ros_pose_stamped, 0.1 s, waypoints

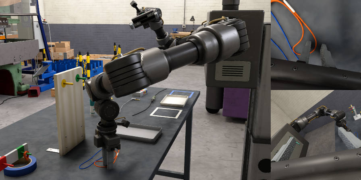R 411 -120 497, -19 98 -10, 91 14 -39, 110. L 462 326 12, 0 0 -100, -66 75 0, 26. Camera 170 1249 529, 20 -95 -25, -98 -20 0
right_pose: {position: {x: 0.4107, y: -0.1200, z: 0.4968}, orientation: {x: -0.577, y: -0.468, z: -0.313, w: 0.592}}
right_gripper: {position: 0.1100}
left_pose: {position: {x: 0.4619, y: 0.3260, z: 0.0120}, orientation: {x: -0.356, y: 0.935, z: 0.001, w: 0.002}}
left_gripper: {position: 0.0256}

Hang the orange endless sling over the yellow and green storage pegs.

right_pose: {position: {x: 0.4103, y: -0.1200, z: 0.4972}, orientation: {x: -0.577, y: -0.468, z: -0.313, w: 0.591}}
left_pose: {position: {x: 0.4621, y: 0.3263, z: 0.0119}, orientation: {x: -0.356, y: 0.934, z: 0.001, w: 0.002}}
left_gripper: {position: 0.0000}
